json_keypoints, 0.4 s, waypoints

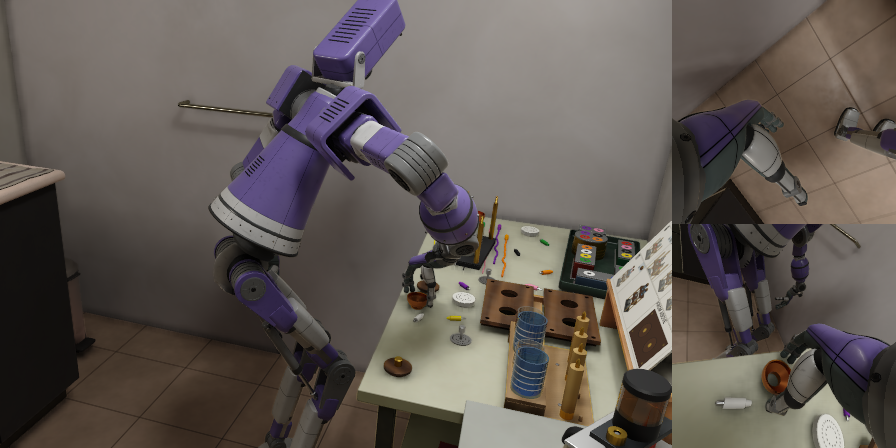R 205 -320 795, 0 0 -100, -12 99 0, 68, tips 15 5 125, 23 89 126, 6 86 126, -10 40 66. L 17 366 485, -53 -61 -59, -30 -52 80, 96, tips 15 12 123, 21 -106 124, 4 -106 125, -13 -107 122. Base. Camera -553 -1482 1512, 38 85 -37, 92 -39 5
{"right": {"points": [205.0, -320.2, 914.8, 210.5, -363.1, 794.6, 200.0, -276.2, 794.9], "thumb": [14.9, 4.7, 124.7], "index": [23.3, 88.8, 125.8], "middle": [6.5, 85.6, 125.6], "ring": [-10.0, 40.0, 65.8]}, "left": {"points": [80.7, 438.1, 556.2, -0.4, 335.4, 531.3, 34.7, 395.6, 438.6], "thumb": [15.0, 12.0, 123.1], "index": [21.1, -105.7, 124.2], "middle": [4.0, -106.2, 125.3], "ring": [-12.5, -106.9, 121.5]}, "base": [0.0, 0.0, 0.000]}

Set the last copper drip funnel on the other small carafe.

{"right": {"points": [204.9, -320.1, 909.8, 209.8, -357.8, 789.7, 200.7, -281.5, 789.9], "thumb": [15.0, 9.3, 124.7], "index": [23.3, 84.1, 125.7], "middle": [6.4, 76.6, 125.6], "ring": [-10.1, 40.7, 65.2]}}
